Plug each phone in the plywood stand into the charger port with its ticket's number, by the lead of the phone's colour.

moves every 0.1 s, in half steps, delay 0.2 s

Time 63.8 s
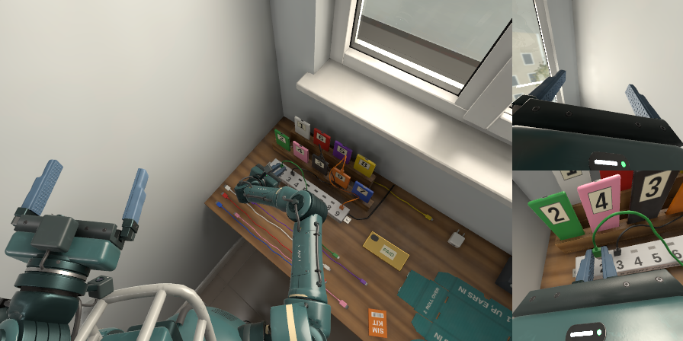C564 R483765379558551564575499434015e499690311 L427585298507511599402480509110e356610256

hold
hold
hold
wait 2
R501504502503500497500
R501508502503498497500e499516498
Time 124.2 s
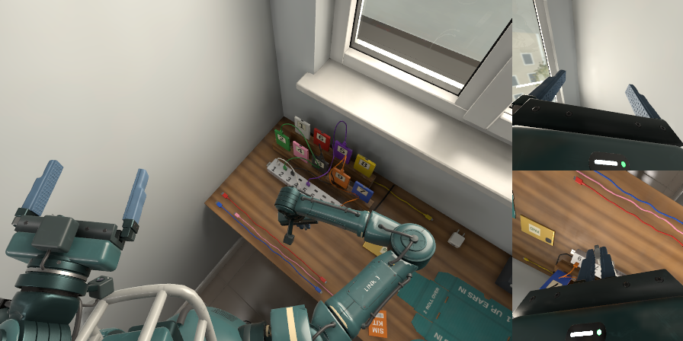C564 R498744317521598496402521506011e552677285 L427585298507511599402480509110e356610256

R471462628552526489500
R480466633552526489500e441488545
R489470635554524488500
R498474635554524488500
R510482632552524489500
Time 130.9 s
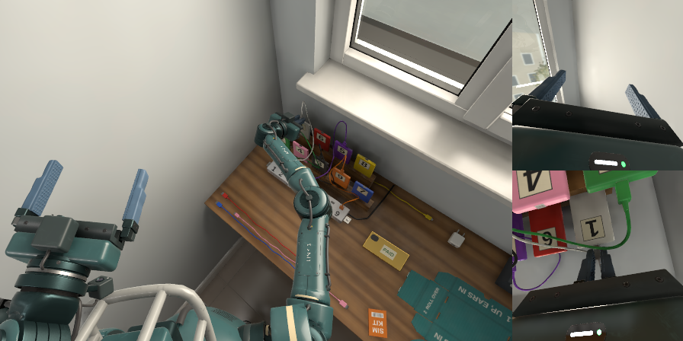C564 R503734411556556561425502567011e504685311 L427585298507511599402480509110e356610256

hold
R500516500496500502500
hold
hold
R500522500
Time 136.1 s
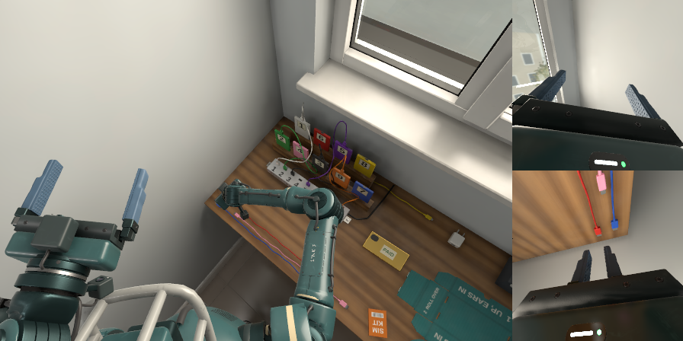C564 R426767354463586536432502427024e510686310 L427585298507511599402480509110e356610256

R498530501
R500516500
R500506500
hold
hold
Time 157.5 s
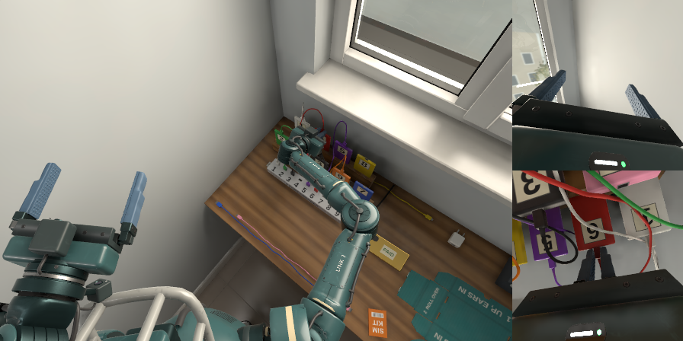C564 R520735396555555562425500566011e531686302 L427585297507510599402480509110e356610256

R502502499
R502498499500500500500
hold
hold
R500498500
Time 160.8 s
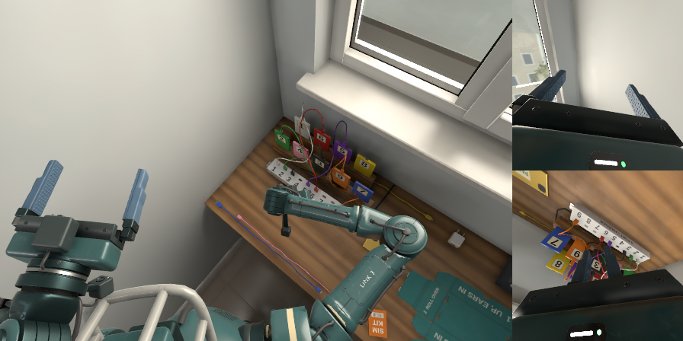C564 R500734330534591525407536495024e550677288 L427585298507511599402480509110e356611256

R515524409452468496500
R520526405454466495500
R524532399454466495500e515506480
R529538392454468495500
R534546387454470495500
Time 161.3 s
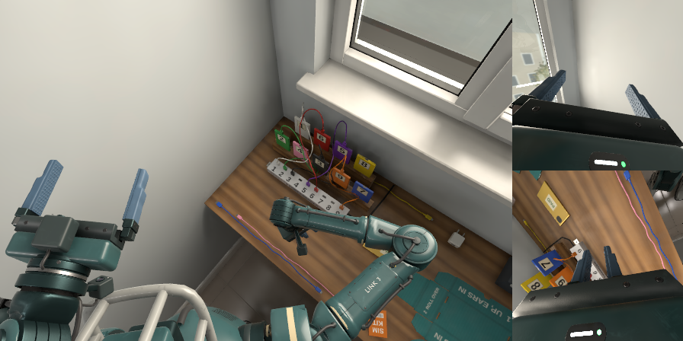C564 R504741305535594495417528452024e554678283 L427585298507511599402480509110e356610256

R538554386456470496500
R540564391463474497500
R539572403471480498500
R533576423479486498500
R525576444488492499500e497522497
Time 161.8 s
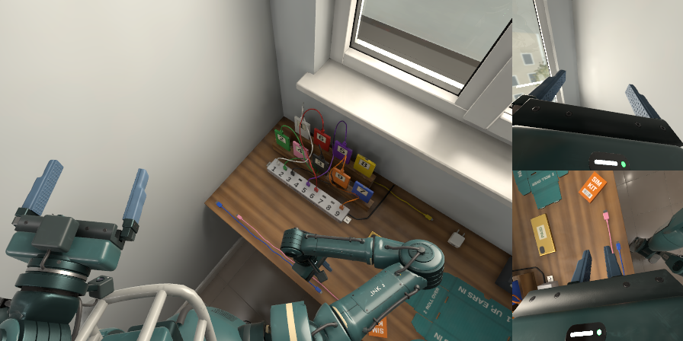C564 R514755275543585470435506425024e559684275 L427585298507511599402480509110e356610256

R515566466495496498500e492522506
R507548486e494516507
R504530494e496512502
R502516499
hold
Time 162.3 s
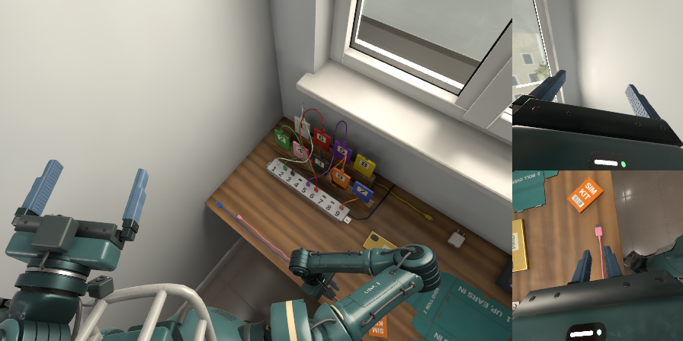C564 R519772264546582465439500420024e558690274 L427585298507511599402480509110e356610256

hold
hold
R500500500
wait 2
R505504496498500501509
R510510489498502501500
R519520480500506500500
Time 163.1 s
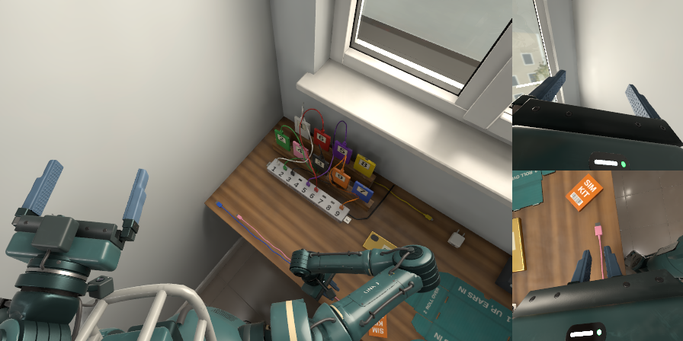C564 R519773263546582465439500421025e558691274 L427585298507511599402480509110e356610256

R527528472500508500500
R532534470500510500500
R532536470500508500500
R524530476
R515522484501502502500
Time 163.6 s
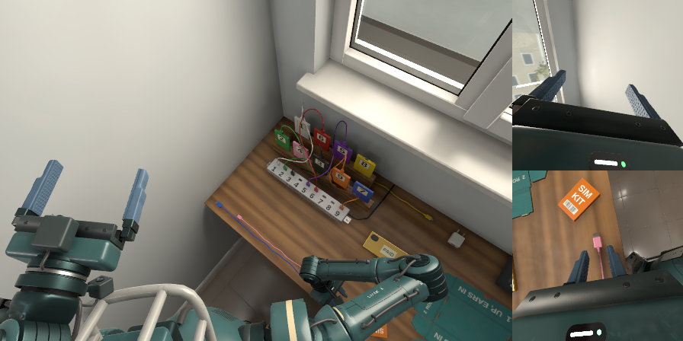C564 R525779258544582462435500424033e561691269 L427585298507511599402480509110e356610256

R507512492
R505506496
R502504499
R502502499
R502502499500500500467
hold
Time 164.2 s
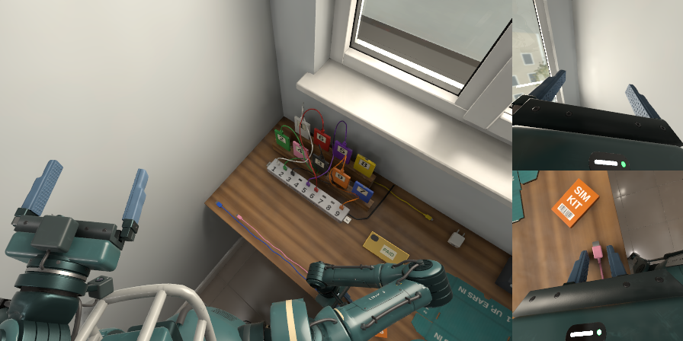C564 R529784254542582462433500425033e562691266 L427585298507511599402480509110e356610256

hold
hold
hold
hold
hold
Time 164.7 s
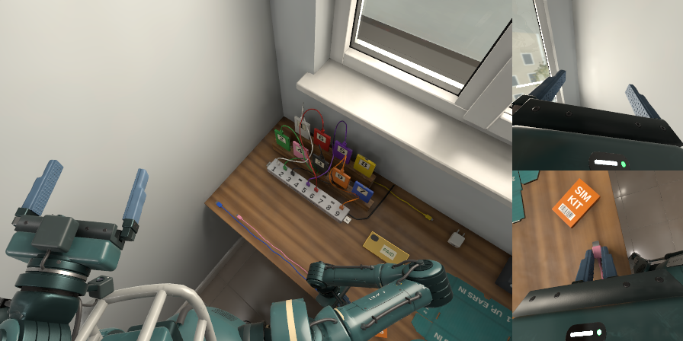C564 R529784254543582462433500425015e562691266 L427585298507511599402480509110e356610256

hold
R500492504
R499478512
R501460530
R504444551504502498500
R508438571513510500500
R511436590525518502500
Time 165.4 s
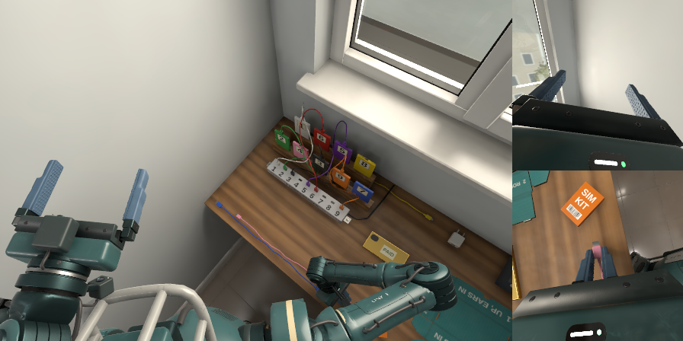C564 R529778259542582462433500426015e563688264 L427585298507511599402480509110e356610256

R512436607536524501500
R514438617542528500500
R515440623545532501500
R513440624546532503500
R510436623547532502500
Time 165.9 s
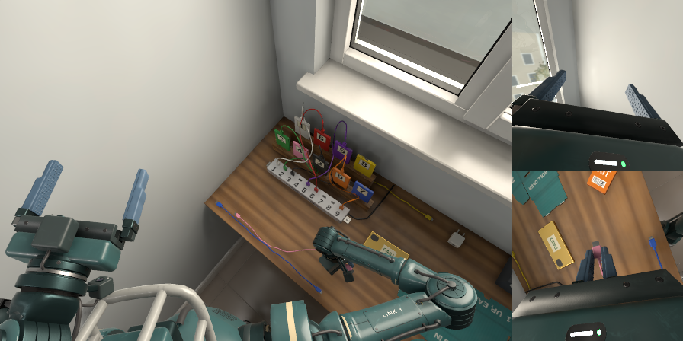C564 R532761286535591480419518444015e567680257 L427585298507511599402480509110e356610256

R508430622547532501500
R503422617545532501500
R498416611546532503500
R490412608547532502500e489486534 Le499500498
R483408602547532502500e484482542
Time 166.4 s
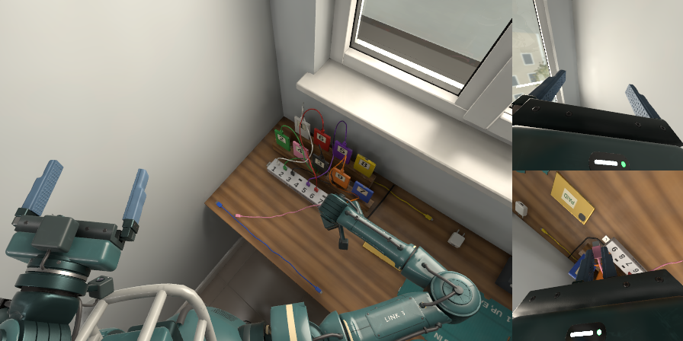C564 R534742318531594510407533482015e567677258 L427585298507511599402480509110e356610256

R470406597546532503500
R456414591543530502500
R444432579540528501500
R433456566538526502500
R425488552536524501500
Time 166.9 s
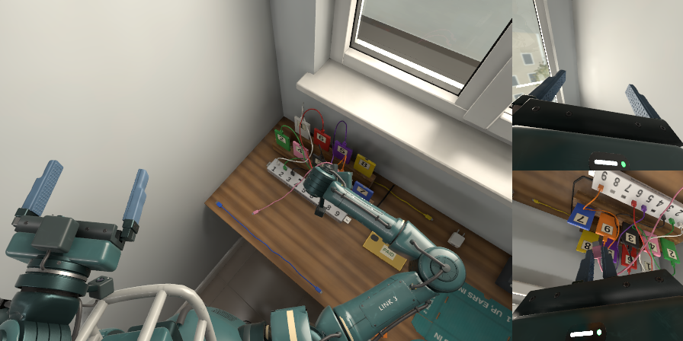C564 R526718345536585538407529524015e562674271 L427585298507511599402480509110e356610256

R422520540534524502500e446508569
R424554531537526503500
R430580526539528504500
R439602521539528504500
R451614518534524502500
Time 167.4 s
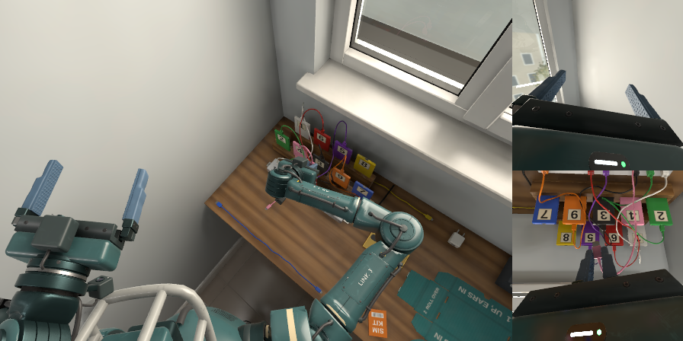C564 R506722357547569555416515553015e548676290 L427585298507511599402480509110e356610256

R465622519522514501500e439566530
R476626520510506502500e447556520
R491618524
R503602525
R511576524
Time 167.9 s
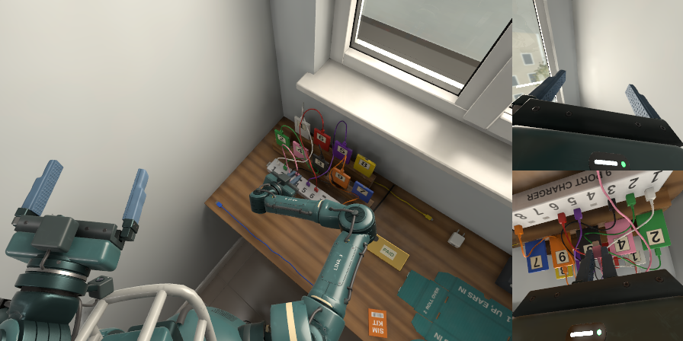C564 R495754363555557561425501567015e530693301 L427585298507511599402480509110e356610256

R515550519
R513528514
R509514509
hold
hold
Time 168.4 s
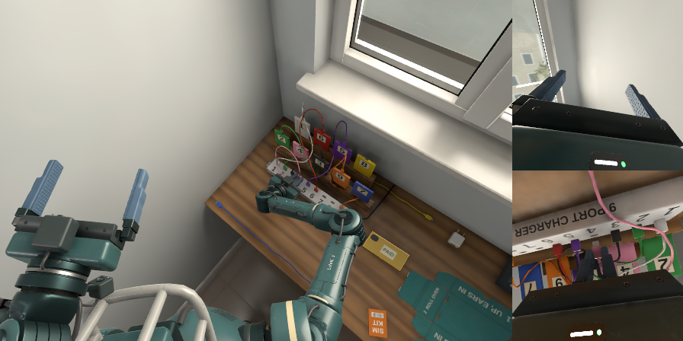C564 R498769368555557561425500566015e525702300 L427585298507511599402480509110e356610256

R500500500
hold
hold
hold
hold
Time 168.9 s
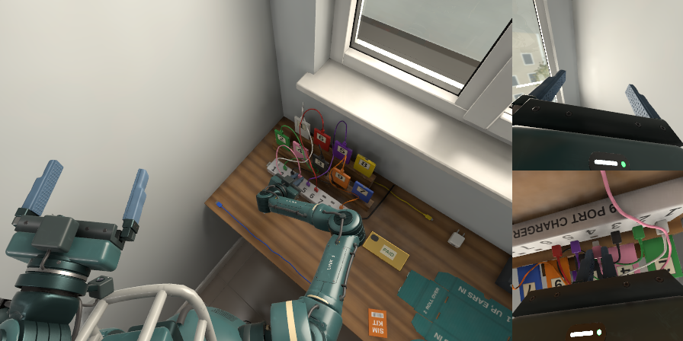C564 R498770368555557561425500566015e525702300 L427585298507511599402480509110e356610256

hold
hold
hold
hold
hold
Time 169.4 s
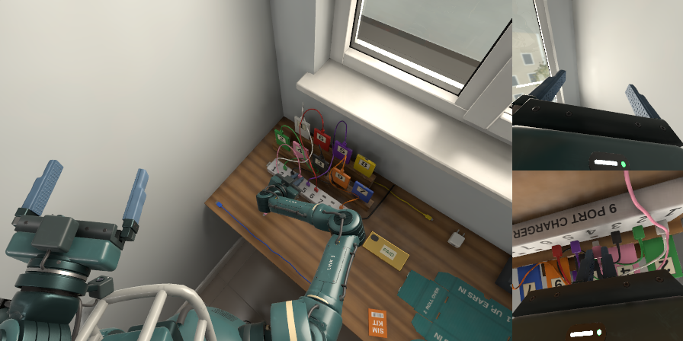C564 R498770368555557561425501566015e525702300 L427585298507511599402480509110e356610256

hold
hold
hold
hold
hold
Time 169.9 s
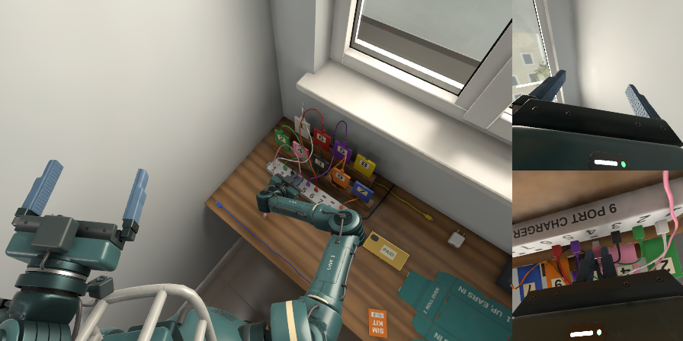C564 R498770368555557561425501566015e525702300 L427585298507511599402480509110e356610256

hold
hold
hold
hold
hold
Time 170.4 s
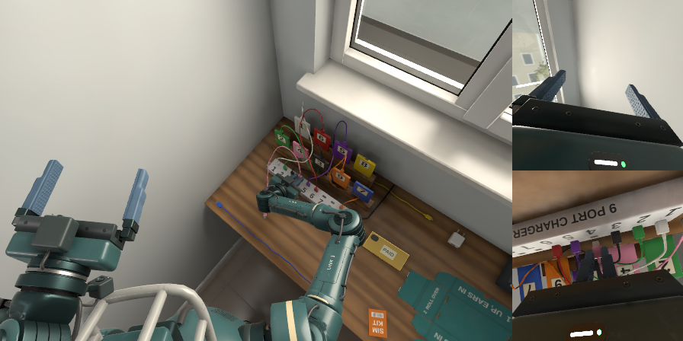C564 R498770368555557561425501566015e525702300 L427585298507511599402480509110e356610256

hold
hold
hold
hold
hold
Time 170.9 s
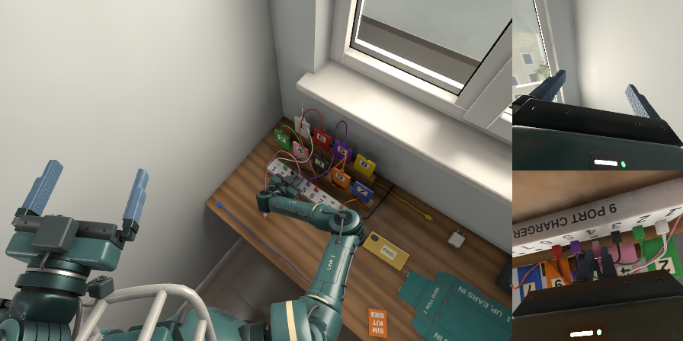C564 R498770368555557561425501566015e525702300 L427585298507511599402480509110e356610256

R500504500
R501508497
R499510498
R500508500
R498506501
R498506501e495494504
R500506500e497494503
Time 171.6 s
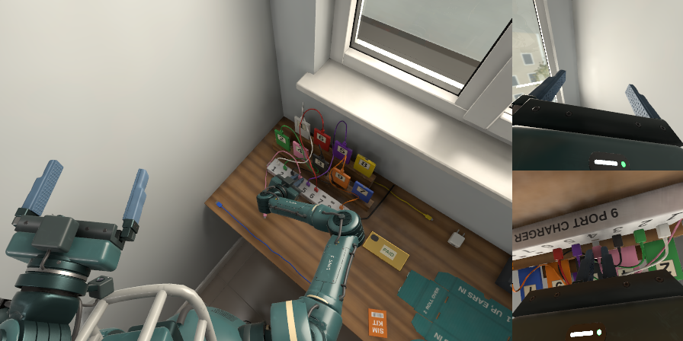C564 R498771368555557561425501566015e524703300 L427585298507511599402480509110e356610256

R502508499499500503500e502500499
R502512499
R502516499496500502500
R500516500
hold
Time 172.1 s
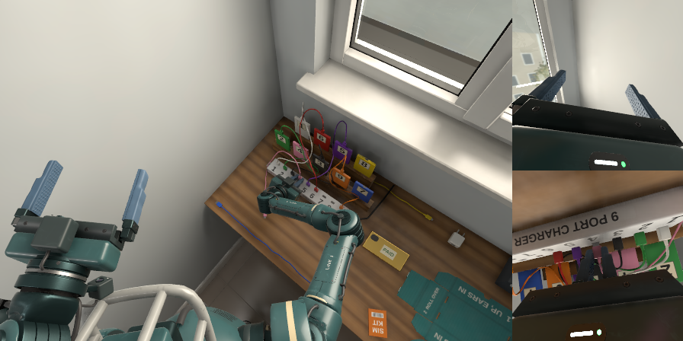C564 R498772368554557561425500566015e524703301 L427585298507511599402480509110e356610256

hold
R500522500
R500530500495498504500
R503536501494498505500
R503536501493500508500
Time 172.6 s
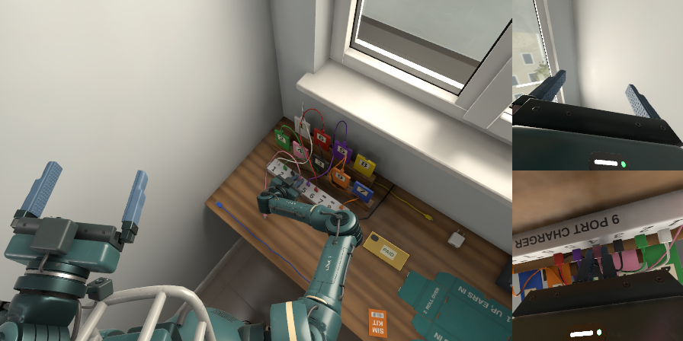C564 R498773368555557561425500566015e523704301 L427585297507510599402480509110e356610256

R503540501
hold
R502530499494498505500
R502518499495498503500
R500510500498498501500
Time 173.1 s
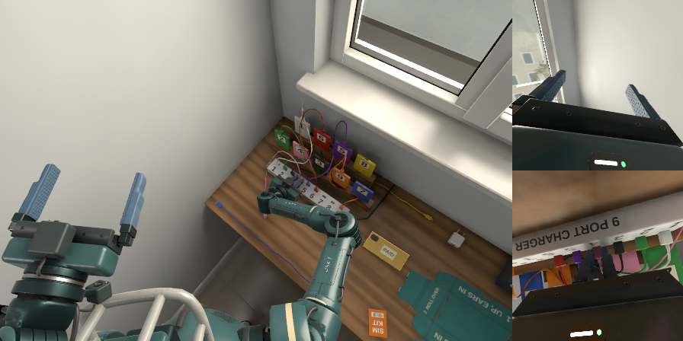C564 R498774368555558561426500567015e522705300 L427585296507510599402480509110e356610256

R500502500500498500500
R500498500
R500496500
hold
hold
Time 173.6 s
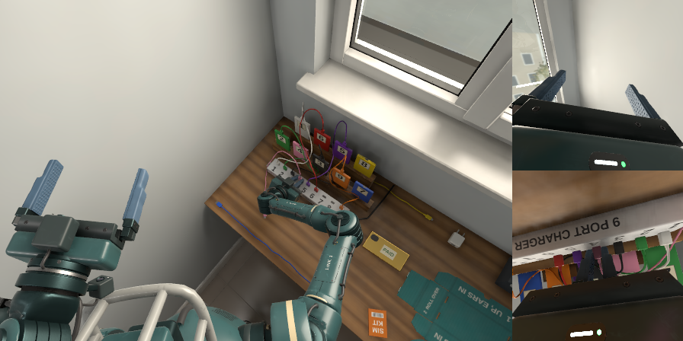C564 R498774368554558561425500566015e523704300 L427585298507511599402480509110e356610256

R500496500502500499510
R500496500502500499509
hold
hold
R497498495
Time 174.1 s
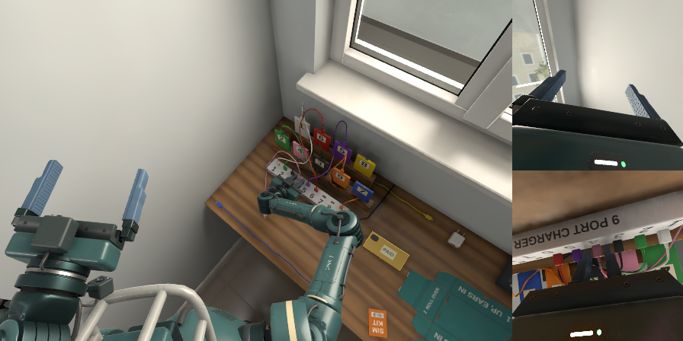C564 R498774368554557562425500566024e524704300 L427585298507511599402480509110e356610256

R491490489
R483478482498500501500
R475466474497500503500e507480506
R471460471489500509500
R472464473478500519500
R470464474469500528500
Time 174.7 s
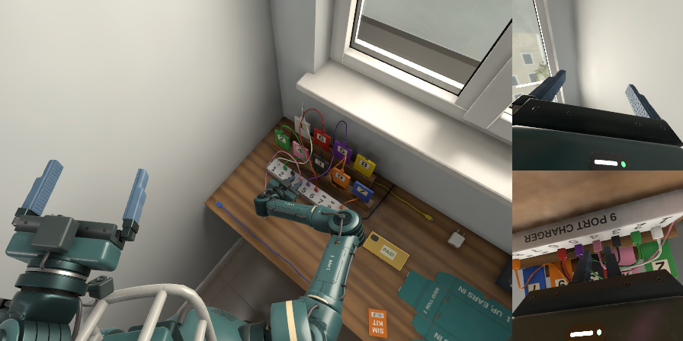C564 R495769364553559561425500566024e525702301 L427585298507511599402480509110e356610256

R465460472460500534500
R461454474458500537497
R460452475457500540500
R455450479457500540500
R450450483454500539500
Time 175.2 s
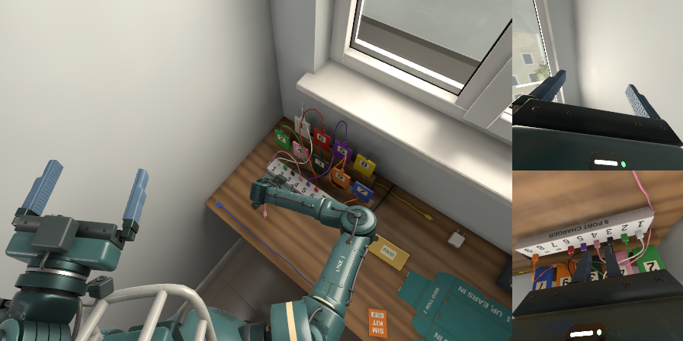C564 R487760357537583542425500566024e531694300 L427585298507511599402480509110e356610256

R444460493456500538500
R437474502458500537500e460494523
R441492512460500534500
R451508518466500531500
R465522519475500522500
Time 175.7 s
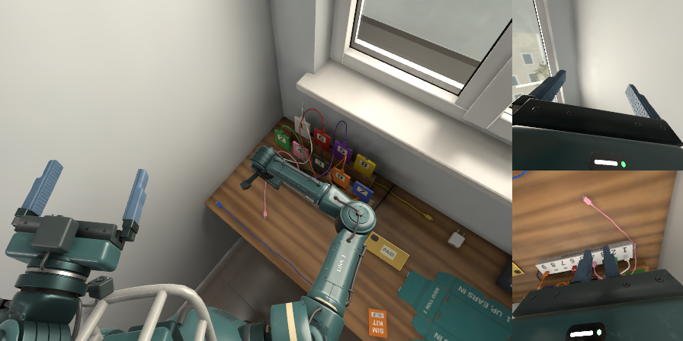C564 R472747354500600500425500566021e527691303 L427585298507511599402480509110e356610256

R474526521488502512500
R482524517495502504500
R488514512
R494506507
hold
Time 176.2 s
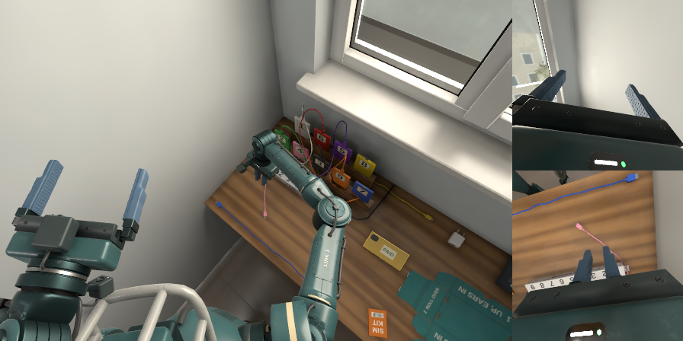C564 R462752358483596480426500567021e514694307 L427585298507511599402480509110e356610256

hold
hold
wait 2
R501502488500496500505
R500504476498492501500
R499508465495484503500
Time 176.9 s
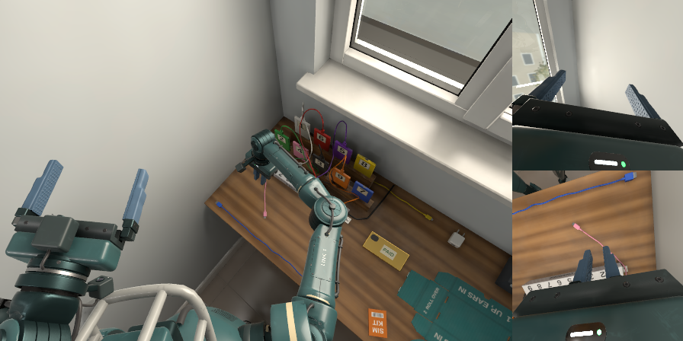C564 R462752359483597481425500567021e513694308 L427585298507511599402480509110e356610256

R499512454491472504500
R500522443486460504500
R499532436483452506500
R499544436481448507500
R502552446483448506500
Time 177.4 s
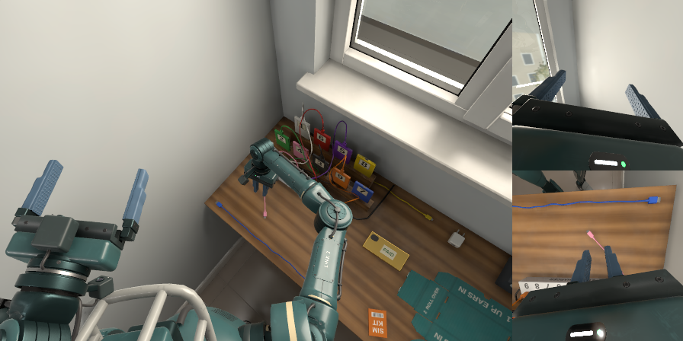C564 R462756347486594469411502546026e516697306 L427585298507511599402480509110e356610256

R501554464485454507500
R501550482489462505500
R502554499493476503500e457510507
R501556513496490502500e453514504
R501548526e446512503
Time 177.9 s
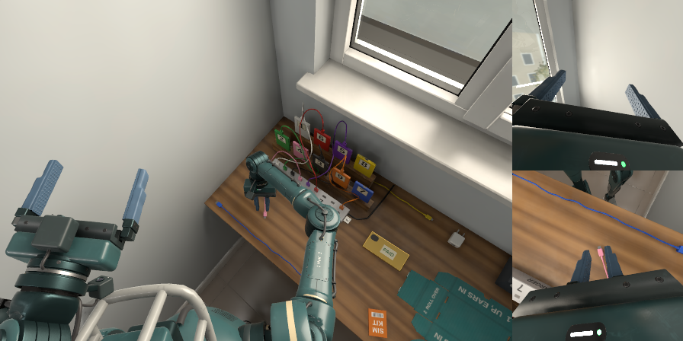C564 R462770337498588452400500505026e509704305 L427585298507511599402480509110e356610256

R500538529
R501522522
R501512513
R501504506
hold
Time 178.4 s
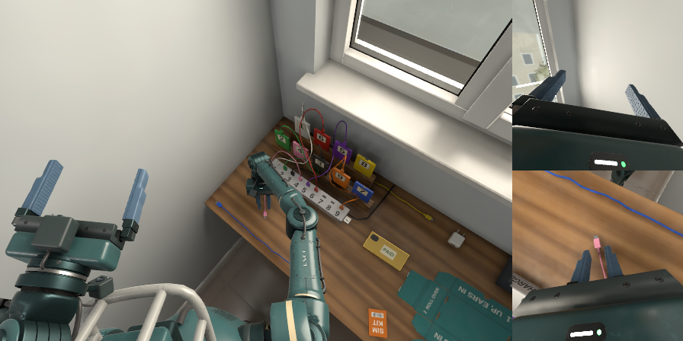C564 R462780342498587451400500503026e496706306 L427585298507511599402480509110e356610256

hold
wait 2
R500504491500498500504
R497510479
R498518472
R499522474
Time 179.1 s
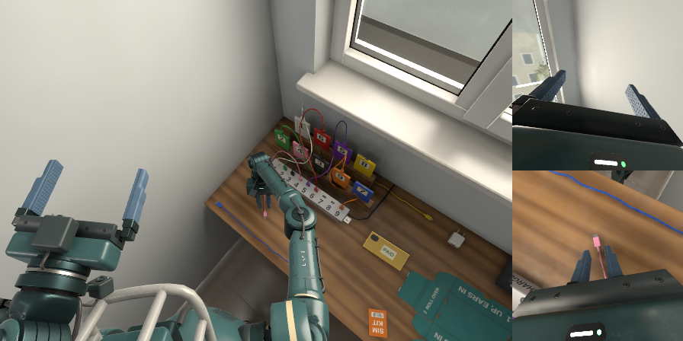C564 R462780343498588452400500503026e495706306 L427585298507511599402480509110e356610256

R499518483
R498512492
hold
hold
R500500500500500500470
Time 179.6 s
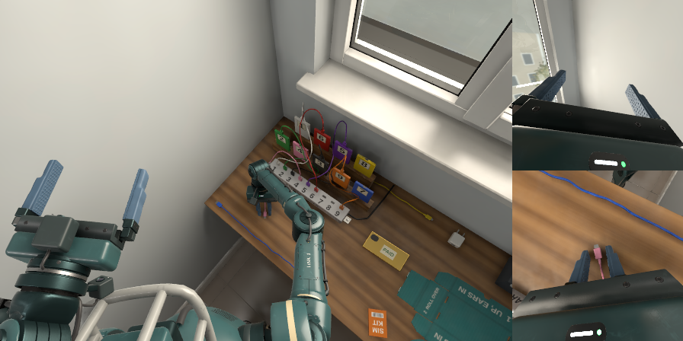C564 R462785337499588452400500502030e500710304 L427585298507511599402480509110e356610256

hold
hold
hold
hold
hold
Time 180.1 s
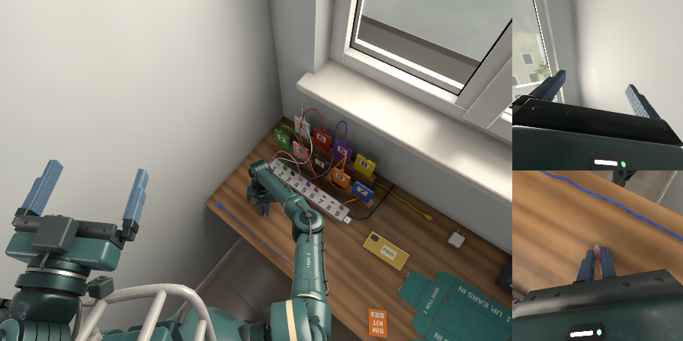C564 R462785337499588452400500502012e500710304 L427585298507511599402480509110e356610256

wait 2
R500490500
R503476501
R502454504504502498500
R501440506507504497500
R505438511518508492500
R508440516532512488500e559462504
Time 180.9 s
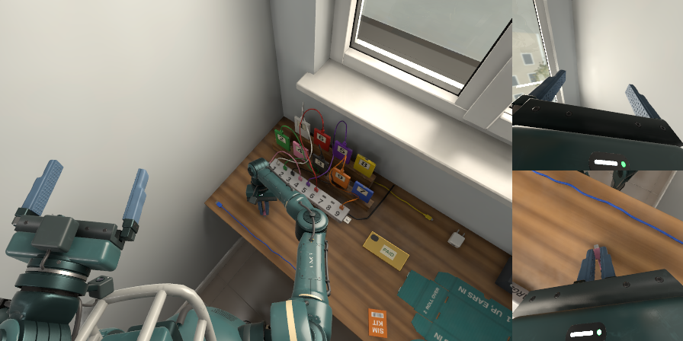C564 R462780337499588453400500503011e503708305 L427585298507511599402480509110e356610256

R510436522543514483500
R513432527546518481500
R515432533547518483500
R520434539549518482500
R525438546548518480500
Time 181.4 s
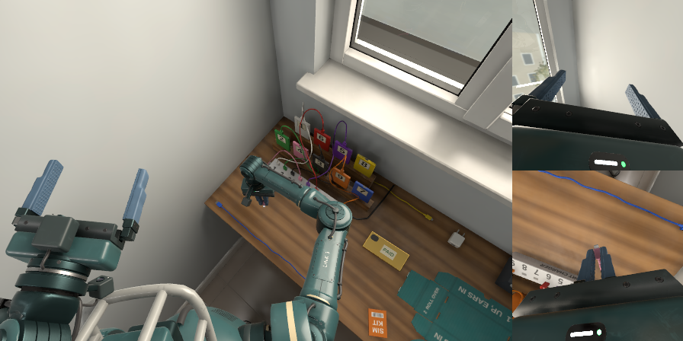C564 R464762342507598482402510516011e518698305 L427585298507511599402480509110e356610256

R532444551548520480500
R538452559548520480500
R545462563548518480500
R548470566550518479500e503480503
R550478565550518479500e501488502
